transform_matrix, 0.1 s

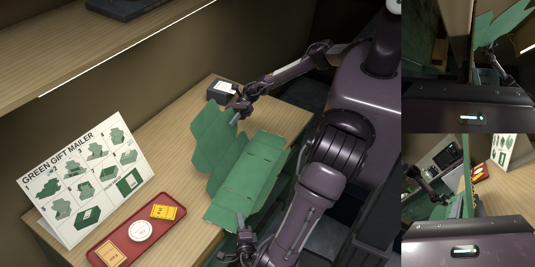R 507 -187 144, 2 99 -12, 89 -7 -45, 20. L 308 109 4, 57 -82 0, 0 0 100, 3. Base. Camera 64 793 1076, 37 -63 -68, -87 -50 -1
right matrix: 0.452 0.892 0.020 0.507 0.098 -0.072 0.993 -0.187 0.887 -0.447 -0.120 0.144; gripper: 0.020
left matrix: 0.823 -0.001 0.568 0.308 0.568 0.000 -0.823 0.109 0.001 1.000 0.001 0.004; gripper: 0.003
base: 0.000 0.000 0.000

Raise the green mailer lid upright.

right matrix: 0.263 0.964 -0.034 0.477 0.132 -0.001 0.991 -0.187 0.956 -0.265 -0.128 0.157; gripper: 0.010
left matrix: 0.821 0.001 0.571 0.309 0.571 -0.001 -0.821 0.109 0.000 1.000 -0.002 0.004; gripper: 0.000
